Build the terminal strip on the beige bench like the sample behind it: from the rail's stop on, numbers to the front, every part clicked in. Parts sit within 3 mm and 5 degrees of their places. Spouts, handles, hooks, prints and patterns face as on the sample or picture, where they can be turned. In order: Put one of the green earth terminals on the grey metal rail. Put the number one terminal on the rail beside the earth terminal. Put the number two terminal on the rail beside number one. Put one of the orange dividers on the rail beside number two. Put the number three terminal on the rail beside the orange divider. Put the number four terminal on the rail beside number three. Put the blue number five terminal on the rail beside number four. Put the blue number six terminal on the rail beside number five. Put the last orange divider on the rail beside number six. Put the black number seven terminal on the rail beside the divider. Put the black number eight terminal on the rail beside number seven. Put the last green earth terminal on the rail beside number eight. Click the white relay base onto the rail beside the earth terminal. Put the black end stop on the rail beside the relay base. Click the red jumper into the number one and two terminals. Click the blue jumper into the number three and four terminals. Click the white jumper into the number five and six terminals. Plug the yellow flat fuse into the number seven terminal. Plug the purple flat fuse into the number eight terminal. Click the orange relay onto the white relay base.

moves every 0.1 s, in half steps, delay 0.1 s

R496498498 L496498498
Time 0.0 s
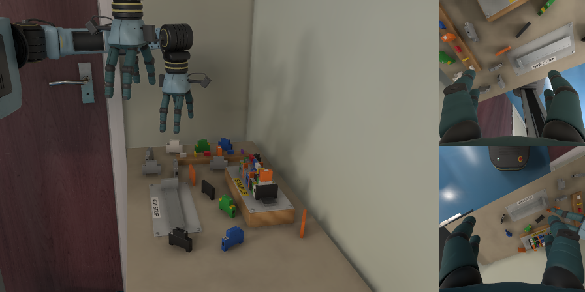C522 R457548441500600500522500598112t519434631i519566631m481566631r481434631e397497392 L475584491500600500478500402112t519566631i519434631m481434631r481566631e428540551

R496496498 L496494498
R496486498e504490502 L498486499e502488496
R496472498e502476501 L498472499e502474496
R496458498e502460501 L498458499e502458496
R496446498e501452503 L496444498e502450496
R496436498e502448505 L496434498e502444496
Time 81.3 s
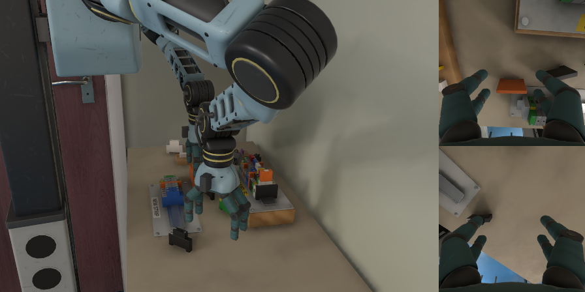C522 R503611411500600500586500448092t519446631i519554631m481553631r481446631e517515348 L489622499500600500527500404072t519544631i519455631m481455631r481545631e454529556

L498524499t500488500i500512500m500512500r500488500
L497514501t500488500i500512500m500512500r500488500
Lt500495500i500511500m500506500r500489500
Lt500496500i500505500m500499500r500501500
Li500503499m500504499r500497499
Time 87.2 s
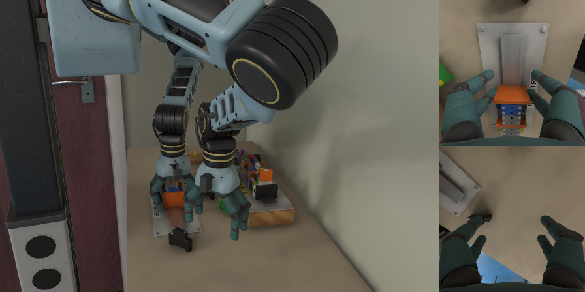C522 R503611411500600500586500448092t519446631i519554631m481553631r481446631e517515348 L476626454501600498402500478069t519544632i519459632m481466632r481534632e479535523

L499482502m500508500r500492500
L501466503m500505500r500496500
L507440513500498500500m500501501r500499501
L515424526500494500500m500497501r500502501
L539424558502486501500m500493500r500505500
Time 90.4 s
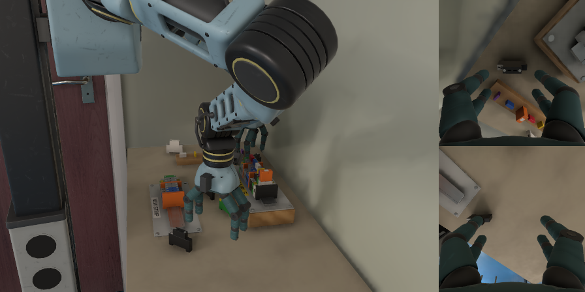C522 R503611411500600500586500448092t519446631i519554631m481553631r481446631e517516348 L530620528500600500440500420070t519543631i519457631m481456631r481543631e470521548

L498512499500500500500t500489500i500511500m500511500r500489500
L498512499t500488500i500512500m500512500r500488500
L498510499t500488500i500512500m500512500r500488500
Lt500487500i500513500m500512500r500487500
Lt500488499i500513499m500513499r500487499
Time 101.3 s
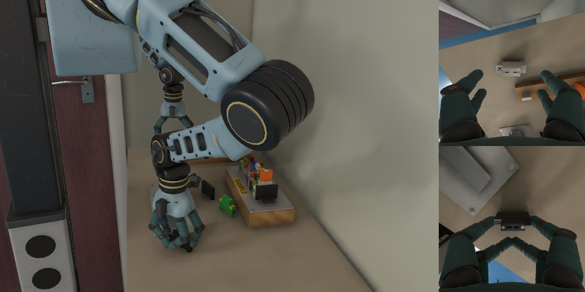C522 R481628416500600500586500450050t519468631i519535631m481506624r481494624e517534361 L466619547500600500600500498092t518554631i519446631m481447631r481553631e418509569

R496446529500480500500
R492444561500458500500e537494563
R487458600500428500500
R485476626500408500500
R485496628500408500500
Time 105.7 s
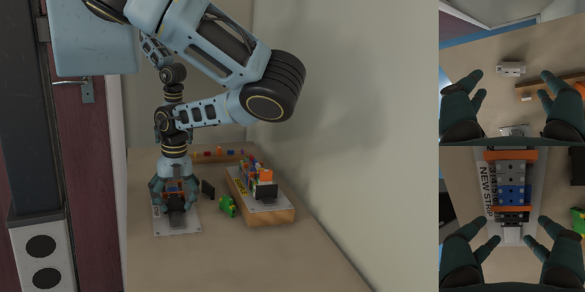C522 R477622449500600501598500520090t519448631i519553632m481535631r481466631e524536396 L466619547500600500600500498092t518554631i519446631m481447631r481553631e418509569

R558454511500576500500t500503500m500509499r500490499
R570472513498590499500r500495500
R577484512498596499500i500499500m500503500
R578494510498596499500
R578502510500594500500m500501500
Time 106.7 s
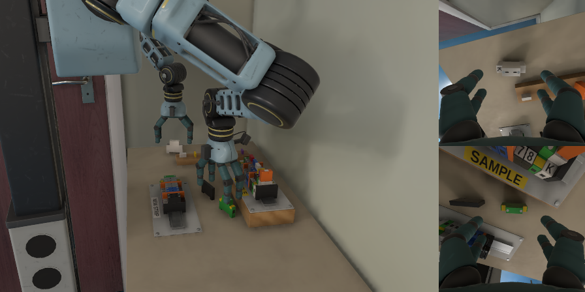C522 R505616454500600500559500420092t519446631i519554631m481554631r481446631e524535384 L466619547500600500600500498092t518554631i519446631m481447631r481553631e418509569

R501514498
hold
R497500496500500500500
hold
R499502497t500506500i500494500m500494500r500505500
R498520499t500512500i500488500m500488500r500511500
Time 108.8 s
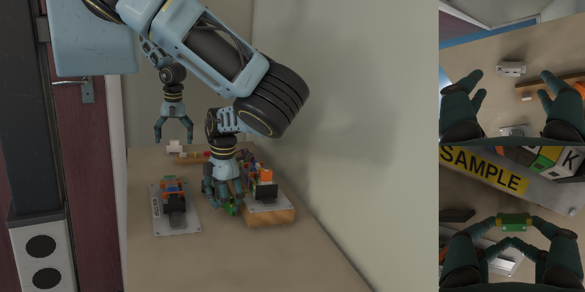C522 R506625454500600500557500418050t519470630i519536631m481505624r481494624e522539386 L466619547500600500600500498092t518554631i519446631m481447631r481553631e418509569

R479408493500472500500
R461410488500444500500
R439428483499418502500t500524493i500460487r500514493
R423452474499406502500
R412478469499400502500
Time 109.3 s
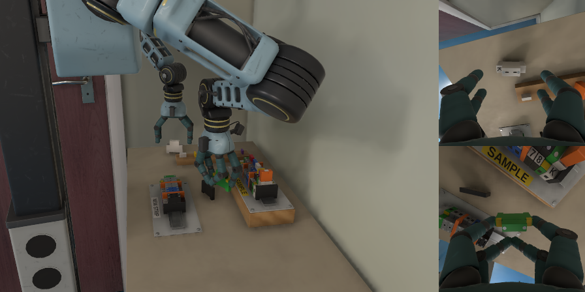C522 R501608453500600501576500436050t519470630i519536631m481505625r481494625e526531383 L466619547500600500600500498092t518554631i519446631m481447631r481553631e418509569

R408500464500400500500e507488529
R411524463500402500500i500462488m500487493r500513493e502498535
R419544465500408500500
R442566473499432502500
R466580484499460502500t500523494m500488493r500512493
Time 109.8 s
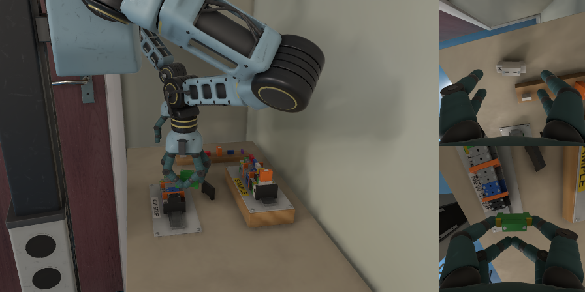C522 R482608446500600501600500504050t519470630i519536631m481505625r481494625e527530389 L466619547500600500600500498092t518554631i519446631m481447631r481553631e418509569

R484576491
R494560494 L499498497
R497534496
R499516497r500512494
Ri500463489
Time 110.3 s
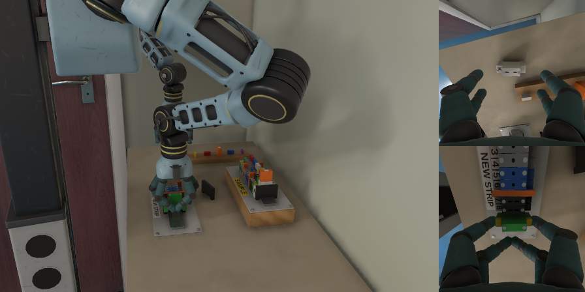C522 R478623444500600500598500521050t519470630i519536631m481505625r481494625e524536393 L466619547500600500600500498092t518554631i519446631m481447631r481553631e418509569

hold
Rt500522494
Lt500495500i500505500m500506500r500494500
R498502504501500498500 L497500496t500489500i500511500m500512500r500488500
R496506507 L497504496t500489500r500488500
R495512509 L497506496t500489500i500511500m500511500r500488500
R495514504501500498500 L497508496t500489500i500511500m500512500r500488500
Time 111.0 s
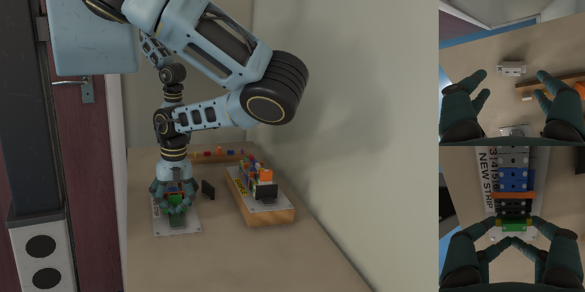C522 R477624445500600500598500521050t519470630i519536631m481505625r481494626e524536393 L466620547500600500600500498075t518545631i519454632m481455631r481545631e418509569

R497516501 L497512496t500489500i500511500m500512500r500488500
R499518497 L499514497t500488500i500511500m500512500r500488500
R499522497 L499514497t500488500i500511500m500512500r500488500
R499524497 L499510497t500488500i500512500m500512500r500488500
Lt500487500i500513500m500513500r500488500
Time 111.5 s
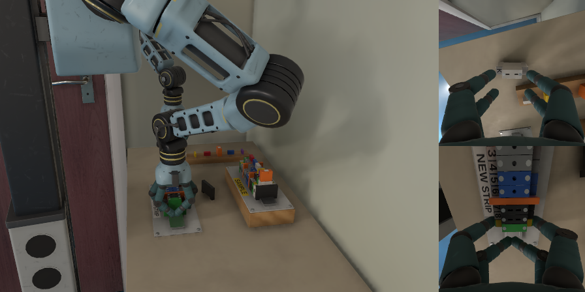C522 R477627446501600501598499521050t519470630i519536631m481505625r481494626e522538394 L466622546500600500600500498044t518529631i519468632m481471631r481529631e420510569

R501520498t500522494i500463489m500489494 Lt500494500i500513500m500511500r500489500
Lt500499500i500502500m500506500r500495500
Lt500497498i500504498m500502499
Lt500487496i500516494m500512495r500488495
Lt500479492i500528488m500523489r500477489
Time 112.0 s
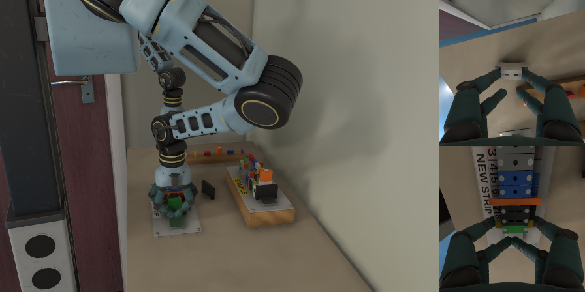C522 R477628446501600502598499521050t518471630i519537631m481505625r481494626e522538394 L466623546500600500600500498029t518522632i519476632m481483631r481517631e421511569

Lt500475489i500537482m500530483r500470483
L501498498m500521487r500479487
Lt500479490i500534483m500516490r500484490
L502498496t500480491i500533484m500515491r500485491
Lt500481492i500533485m500514492r500486492
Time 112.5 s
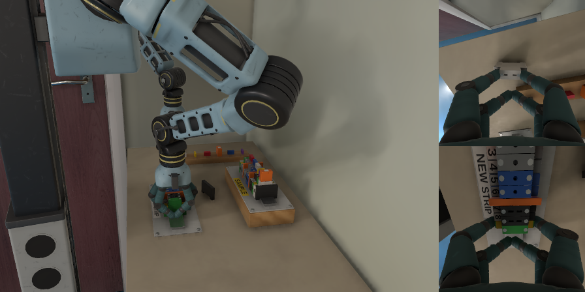C522 R477628446501600502598499521050t518471630i519537631m481505625r481494626e522538394 L466623546500600500600500498026t518518631i519476632m481495626r481505627e421511569

hold
hold
R502504496
R502494496
R502494496
hold
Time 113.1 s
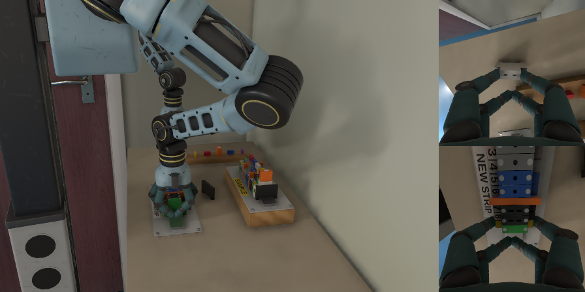C522 R477627446501600502598499521050t518470630i519537631m481505625r481494626e522538394 L466623546500600500600500498026t518518630i519476632m481495627r481505627e421511569

R499496497
hold
hold
R499502497t500512498i500481497m500494497r500506497 L497482496
R499504497t500499500i500499500m500501500r500501500 L498462499
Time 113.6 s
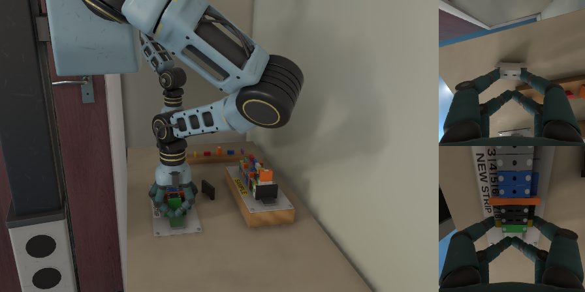C522 R477627446501600500598499521050t518470630i519537631m481505625r481494626e522538395 L466623546500600500600500498026t518518630i519476632m481495627r481505627e420511569

R499502497t500498500i500502500m500502500r500498500 L499434497
R499496497t500496500i500504500m500504500r500496500 L498414495
R499480497t500490500i500510500m500517503r500482503 L503394477
R501462498t500476500i500524499m500537505r500463505 L508386452500498500500
R501436498i500521500m500541505r500460505 L516402415500496500500
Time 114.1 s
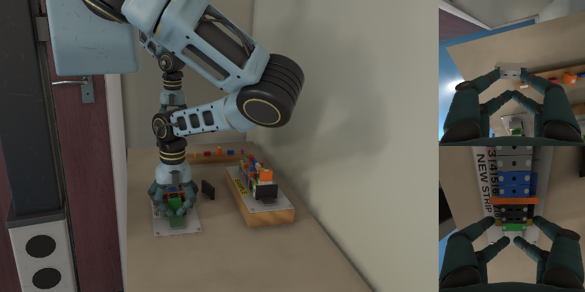C522 R477625446501600501598499521064t518463631i519543631m481514627r481485628e523538394 L466606544500600500600500498026t518518630i519476632m481495627r481505627e411506568

R505412498500504500500t500487500i500512499m500533502r500468502 L522432383500494500500
R521386500500520500500t500497500i500499500m500519500 L527464360499492502500e597520514
R542368502500542500500i500495500r500491499 L528484351499492502500
R573370503499566502500m500504500 L527494349499490502500
R603384503499582502500 L523498347500490500500
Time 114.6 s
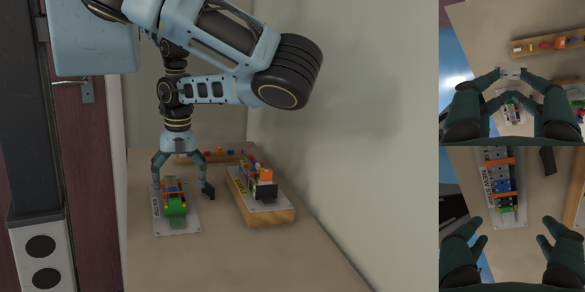C522 R482603446501600501600499506094t518445631i519556631m481552631r481448631e528529390 L472595519500600500600500503026t518518630i519476632m481495627r481505627e422507570

R632420503500592500500 L520498345498490499500
R652452505500594500500i500499500m500501500r500499500 L519498347498490499500e653558435
R664480504500596500500 L517498346498490499500e645558417
R665494502500594500500 L516498347498488499500e632560398
R648502503500580500500 L513498346498488499500e614562384
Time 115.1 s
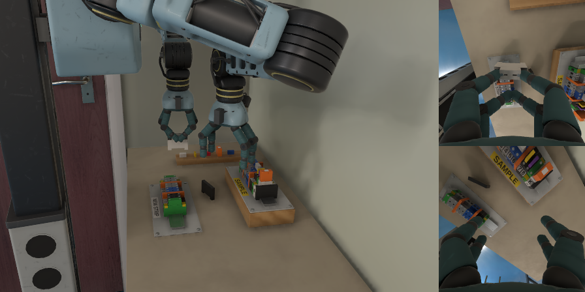C522 R512590448500600500581500442093t518446631i519554631m481554631r481446631e530519376 L476595486500600501599500511026t518518630i519476632m481495627r481505627e456519559

R624508501501560498500 L510500346498490499500e597558375
R592514502499538497500 L507506347498490499500e579554365
R561520501499522497500 L507516352498490499500
R531516501 L507544365498492499500
R511510501501504498500 L505572385496494498500
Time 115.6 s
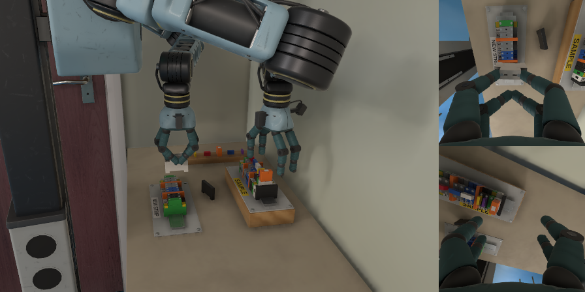C522 R535593448499600500555500416092t518446631i519554631m481554631r481446631e530518374 L479597453500600501598500519026t518518630i519476632m481495627r481505627e477532531

R502502501 L501592426
L499596463
L499584493498500499500
L500566504
L499540506
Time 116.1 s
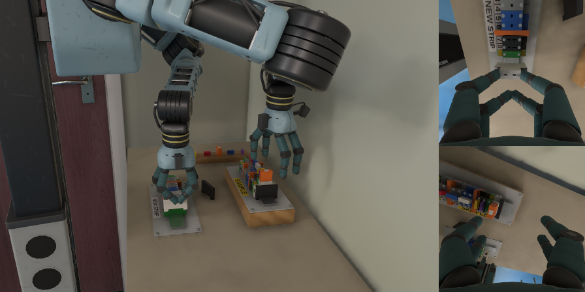C522 R536593448500600500554500416092t518446631i519554631m481554631r481446631e530518374 L480615440500600500598500521026t518518630i519476632m481495627r481505627e477542514

hold
hold
hold
Lt501482493i499533484
hold
hold
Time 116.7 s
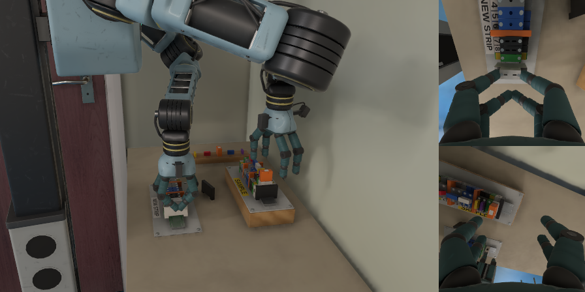C522 R536593448500600500554500416092t518446631i519554631m481554631r481446631e530518374 L480619440500600500598500521026t518518630i519476632m481495627r481505627e476543514

R496498503 L496500503
R495498504
hold
hold
hold
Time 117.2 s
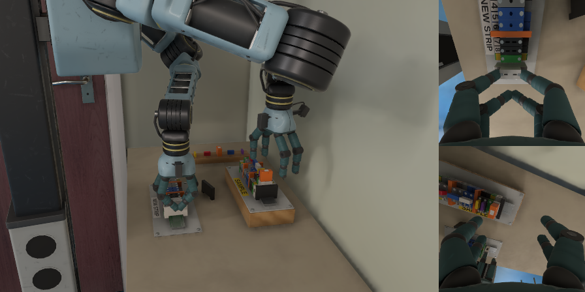C522 R536593448500600500554500416092t518446631i519554631m481554631r481446631e530518374 L479619440500600500598500521026t519519631i519476631m481495627r481505627e476543514

hold
L498502508502500501500
L498506512
L498510512503500499500
L496512507
L495516504
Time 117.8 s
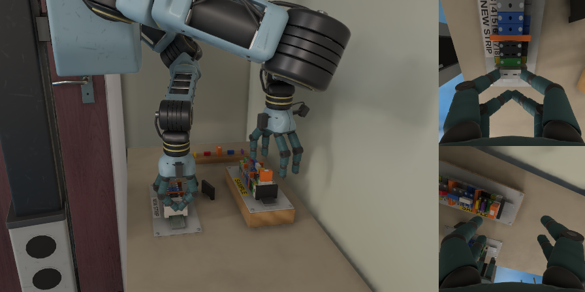C522 R536593448500600500554500416092t518446631i519554631m481554631r481446631e530518374 L479620442500600501598500521026t519519631i519476631m481495627r481505627e475543515

L497518501
L499520502
L499520502
hold
Lt499478491i500533485m500516491r500485491
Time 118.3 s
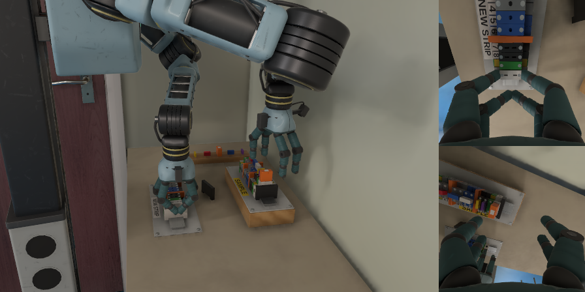C522 R536593448500600500554500416092t518446631i519554631m481554631r481446631e530518374 L479622442500600501598500521026t519519631i519477631m481495627r481505627e475544514

L498518504t499477490i500535484m500517489r500483489
Lt500476490i500536483m500518489r500482489
Li500537483m500519488r500481488
L496516503
L498504504
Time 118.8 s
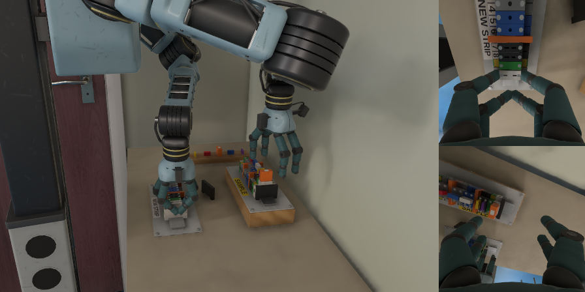C522 R536593448500600500554500416092t518446631i519554631m481554631r481446631e530518375 L479622442500600502598500521026t519518630i519476630m481495626r481505626e475544513

L498494504
L499492502
L497492501
hold
Lt499479490i500537482m500517489r500483489
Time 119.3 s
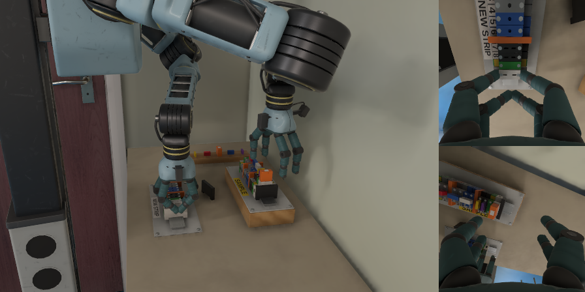C522 R536593448500600500554500416092t518446631i519554631m481554631r481446631e530519374 L479621442500600501598500521026t519518630i519476631m481495626r481505626e475544514

hold
Lt500479491i500536483m500517490r500484490
hold
Lt500484494i500528489m500513493r500488493
L497502501t500495499i500510498m500504498r500496498
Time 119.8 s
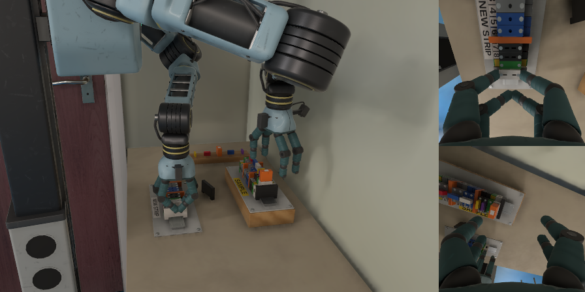C522 R536593448500600500554500416092t518446631i519554631m481554631r481446631e530518374 L479621442500600501598500521026t518518630i519476631m481495626r481505626e475544515

Lt499501500i500499500m500499500r500501500
L497500501t500503500i500497500m500497500r500503500
L497492501t500505499i500495499m500495500r500504500
L497480501t500518500i500484499m500477503r500523503
L496470507t500529500i500473499m500463504r500536504
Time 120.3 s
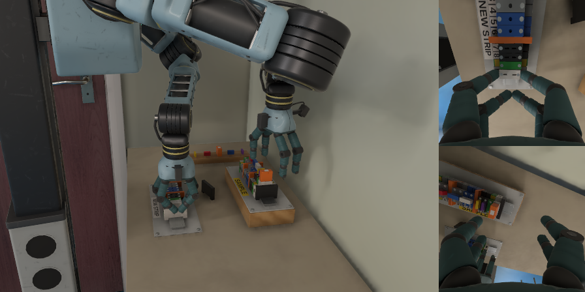C522 R536593448500600500554500416092t518446631i519554631m481554631r481446631e530518374 L479621442500600501598500521032t518521630i519472631m481492627r481508627e475544515

L487470536t500529501i500472500m500459504r500540504
L480476567i500484500r500530501
L480486562m500483500e496480559
L487494536r500508499
L494498511
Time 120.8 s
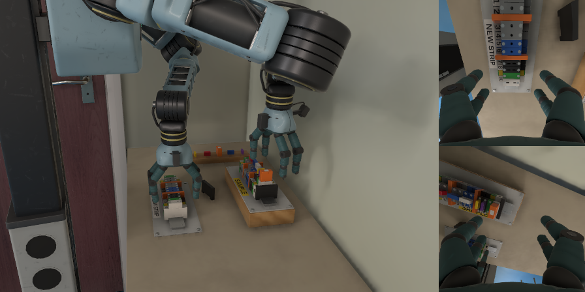C522 R536593448500600500554500416092t518446631i519554631m481554631r481446631e530518374 L477616450500600501598499521091t518553631i519446631m481450632r481550631e474541524

Lr500502500
hold
Lm500499500
hold
Lt500492500i500506500m500506500r500493500
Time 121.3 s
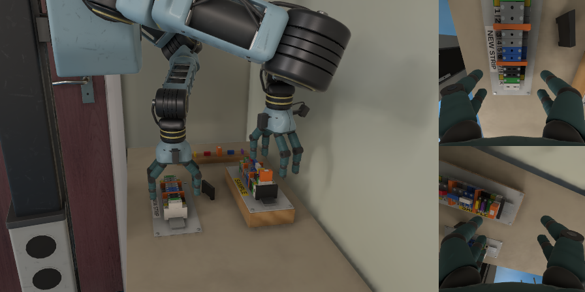C522 R536593448500600500554500416092t518446631i519554631m481554631r481446631e530519374 L477616452500600501598500521092t518554631i519446631m481447632r481554631e475540524

Lt500488500i500508501m500514502r500486502
Li500508501
Li500507500m500514501r500486501
Li500506500m500514500r500486500
Li500505499m500514499r500486499
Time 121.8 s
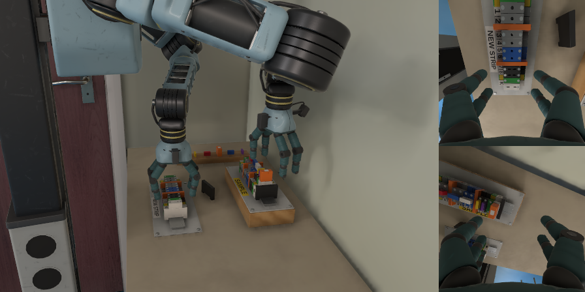C522 R536593448500600500554500416092t518446631i519554631m481554631r481446631e530519374 L477616452500600501598500521073t518542631i519453632m481459633r481541633e475540524

Lm500514499r500486499
Lm500514498r500486498
Lm500513498r500487498
Lm500513497r500488497
Lm500512497r500489498
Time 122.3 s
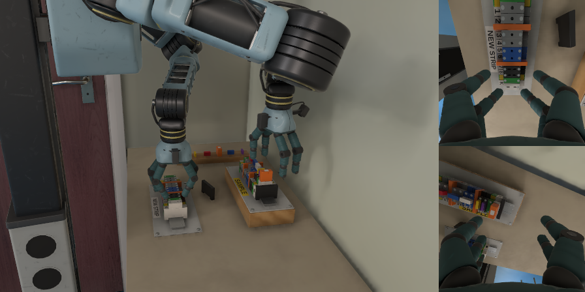C522 R536593448500600500554500416092t518446631i519554631m481554631r481446631e530519374 L477616452500600501598500521067t518542631i519458631m481479632r481522631e475540524

Lm500512497r500490498
Lm500511497r500490498
Lm500510497r500490497
Lm500508497r500492498
Lr500492497
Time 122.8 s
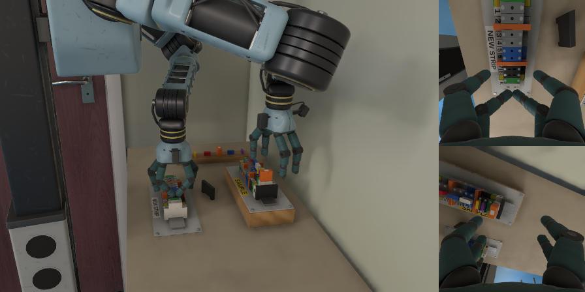C522 R536593448500600500554500416092t518446631i519554631m481554631r481446631e530519374 L477616452500600501598500521067t518542631i519458631m481494628r481508628e475540524

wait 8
L497510501
L497520501
L497526501
L497526501
L497522501
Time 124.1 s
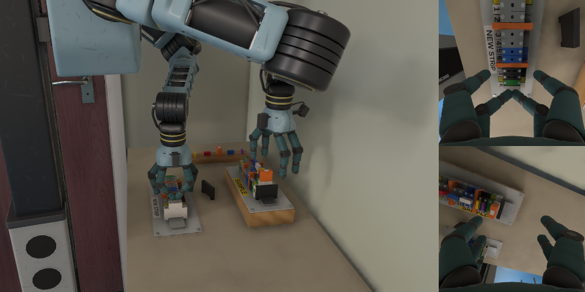C522 R536593448500600500554500416092t518446631i519554631m481554631r481446631e530519374 L477618452500600501598500521067t518542631i519458631m481494628r481506628e474541524

L496524503
Lm500507498r500491497
L498522504m500509497
Lr500492498
L497520501504500502500m500508498r500493499
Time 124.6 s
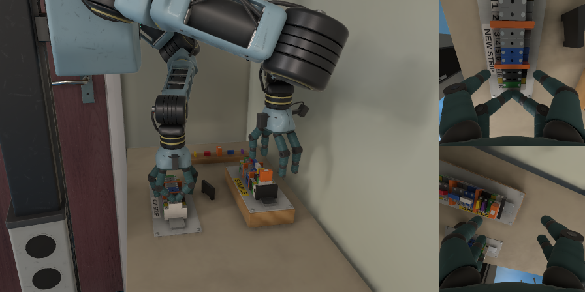C522 R535593448500600500554500416092t518446631i519554631m481554631r481446631e530519375 L477620452501600500598499521067t518542631i519458631m481494627r481506627e474541524

hold
L497518501m500507499r500494500
L497506501
L497492501
L497484501
L497480501m500506497r500493497
L497484501r500493496
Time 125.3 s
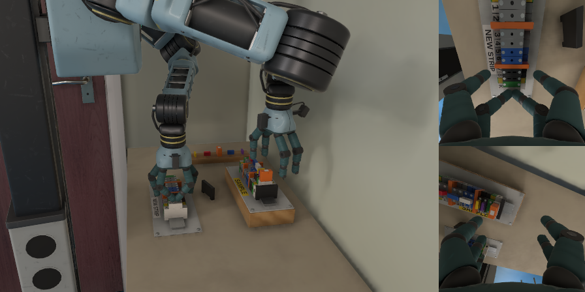C522 R536593448500600500554500416092t518446631i519554631m481554631r481446631e530519374 L477619452500600500598500521067t518542631i519458631m481495629r481507629e474541524

L497492501
hold
hold
hold
Lt500502500i500498500m500467503r500533503
Lt500512500i500488500m500452503r500547503
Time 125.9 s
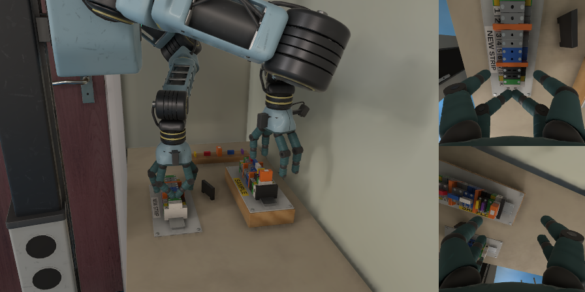C522 R536593448500600500554500416092t518446631i519554631m481554631r481446631e530519374 L477617452500600501598500521067t518542631i519458631m481494628r481506629e474541524

Lr500545502
hold
hold
Lm500495499
hold
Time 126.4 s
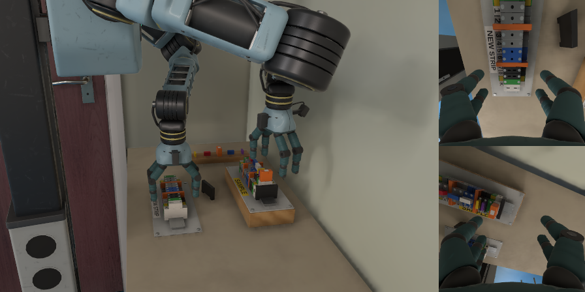C522 R536593448500600500554500416092t518446631i519554631m481554631r481446631e530519374 L477617452500600501598500521090t518553631i519447631m481448632r481552632e474541524

Li500499500
L497510501
L497518501
L497526501
L497526501
L497518501
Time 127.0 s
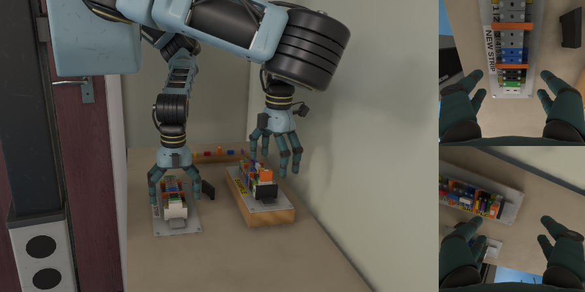C522 R536593448500600500554500416092t518446631i519554631m481554631r481446631e530519374 L477619452500600501598500521091t518554631i519446631m481446631r481553631e474541524

hold
hold
hold
Lm500511501r500488501
Lm500514502r500486502
Lm500514502r500486502
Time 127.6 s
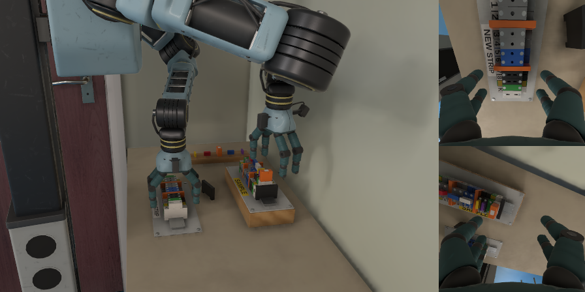C522 R536593448500600500554500416092t518446631i519554631m481554631r481446631e530519374 L477621452500600501598500521091t518554631i519446631m481450632r481549632e473542523

Lm500514501r500486501
Lm500514500r500486500
Lm500514499r500486499
Lm500513499r500488499
Lm500511499r500489499
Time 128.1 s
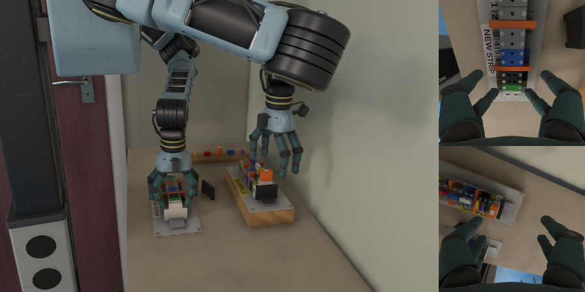C522 R536593448500600500554500416092t518446631i519554631m481554631r481446631e530519374 L477621452500600501598500521091t518554631i519446631m481470633r481529633e473542523

Lm500510499r500490499
Lm500510499r500490499
Lm500510499r500490499
hold
Lm500510498
Lr500490498
hold
L498498499
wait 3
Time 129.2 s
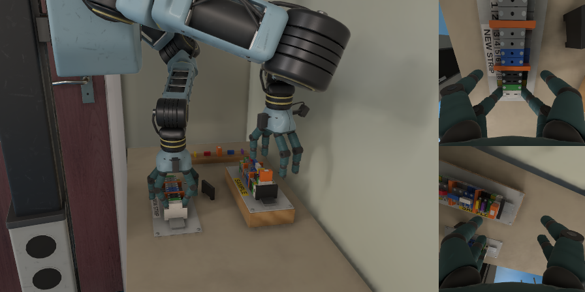C522 R536593448500600500554500416092t518446631i519554631m481554631r481446631e530519374 L477621452500600501598500521091t518554631i519446631m481478633r481523633e473542523

hold
hold
hold
hold
L498498499
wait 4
L498498499
L498496499
hold
hold
hold
L498504499t500489500i500511500m500507498r500493498
L498508499
L498504499t500489500i500511500
L497496501i500507500m500491499r500508499
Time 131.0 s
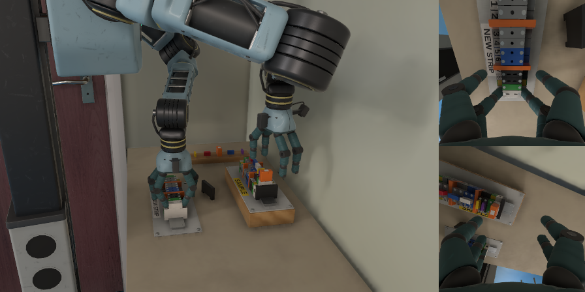C522 R536593448500600500554500416092t518446631i519554631m481554631r481446631e530519374 L477622452500600501598500521074t518545631i519454631m481478633r481523633e473542523

L497482501m500476497r500523497
L498468504m500473496r500526496
L504460527500506500500m500484498r500516498
L511460556500516500500m500497499r500503499
L522468594500536500500
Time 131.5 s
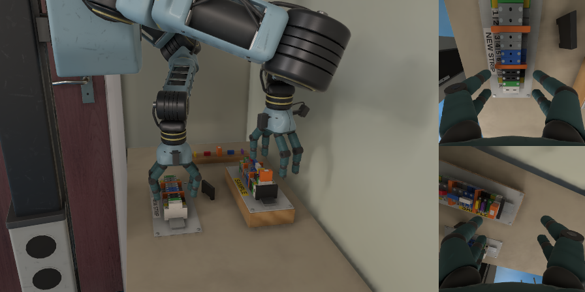C522 R536593448500600500554500416092t518446631i519554631m481554631r481446631e530519374 L477616454500600501598500519066t518541631i519459631m481455630r481545631e474541525

R495498504 L529480620500554500500m500504501e491424597
R483498511 L533490636500568500500e481414599
R466498520 L536496640500576500500
R444500533 L537498638500580500500
R423500547 L537498638502582501500
